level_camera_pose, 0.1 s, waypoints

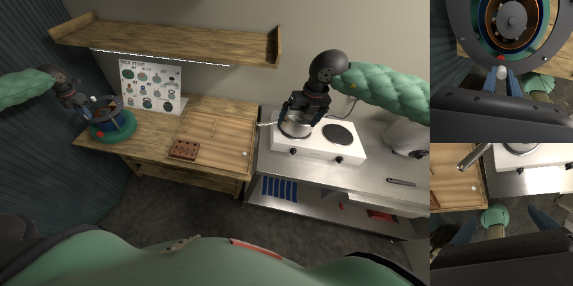R 306 433 425, 0 100 0, 100 0 -9, 110. L -639 554 592, 0 100 0, 97 0 -22, 21. Base. Camera 1557, 0 80 60, 100 0 0
R577608356500600500600500491110 L340639398500600500597500478021 B500500500

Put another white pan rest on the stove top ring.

R576608356500600500600500491110 L340641398500600500597500478000 B500499500
